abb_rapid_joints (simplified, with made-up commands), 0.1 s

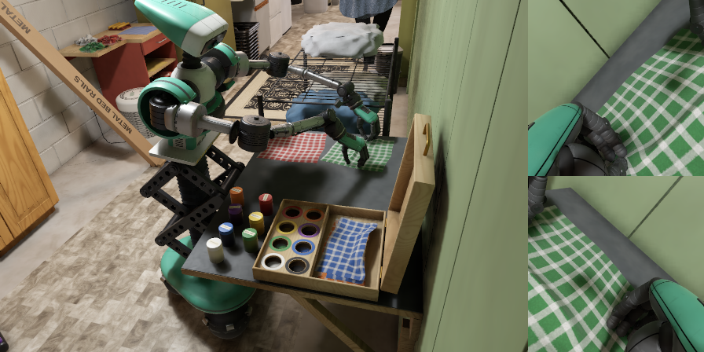R joints 88 5 -97 66 -134 58 -109, 624 91 16, 4 5 -100, 99 13 5, 26, tips 16 22 124, 21 63 124, 4 62 125, -13 60 122, -28 62 109. L joints 79 53 -82 74 82 -38 0, 653 287 14, 5 -4 -100, -93 36 -6, 1, tips 16 -43 120, 21 -56 123, 4 -61 124, -13 -59 122, -28 -61 109. Torso joints 218. Base. Camera 725 -1252 837, -28 79 -55, 96 28 -8
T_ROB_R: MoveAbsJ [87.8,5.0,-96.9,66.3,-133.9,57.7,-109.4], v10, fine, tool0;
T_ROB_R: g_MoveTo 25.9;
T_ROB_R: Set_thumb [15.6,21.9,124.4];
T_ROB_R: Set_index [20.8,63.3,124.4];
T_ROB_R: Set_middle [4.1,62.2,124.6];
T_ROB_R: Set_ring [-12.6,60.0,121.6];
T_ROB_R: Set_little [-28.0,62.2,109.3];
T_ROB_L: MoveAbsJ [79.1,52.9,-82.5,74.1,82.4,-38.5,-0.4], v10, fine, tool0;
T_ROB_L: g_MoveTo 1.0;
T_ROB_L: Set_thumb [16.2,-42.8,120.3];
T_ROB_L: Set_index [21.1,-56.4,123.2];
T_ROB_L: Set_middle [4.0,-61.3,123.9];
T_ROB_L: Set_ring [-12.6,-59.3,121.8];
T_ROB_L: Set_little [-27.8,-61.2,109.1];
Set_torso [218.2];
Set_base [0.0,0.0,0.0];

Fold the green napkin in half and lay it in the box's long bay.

T_ROB_R: MoveAbsJ [87.6,4.9,-97.2,66.0,-134.5,57.2,-109.2], v20, fine, tool0;
T_ROB_R: g_MoveTo 14.5;
T_ROB_R: Set_thumb [15.6,33.9,122.4];
T_ROB_R: Set_index [20.8,60.0,124.4];
T_ROB_R: Set_middle [4.0,60.0,124.6];
T_ROB_R: Set_ring [-12.6,58.6,121.6];
T_ROB_R: Set_little [-27.0,60.5,109.3];
T_ROB_L: MoveAbsJ [79.1,52.7,-82.5,73.8,82.5,-38.5,-0.6], v20, fine, tool0;
T_ROB_L: g_MoveTo 0.0;
T_ROB_L: Set_thumb [16.1,-46.4,119.1];
T_ROB_L: Set_index [20.1,-52.4,123.2];
T_ROB_L: Set_middle [4.0,-59.8,123.7];
T_ROB_L: Set_ring [-12.6,-57.7,121.8];
T_ROB_L: Set_little [-27.8,-59.4,109.1];
Set_base [0.0,0.1,0.0];
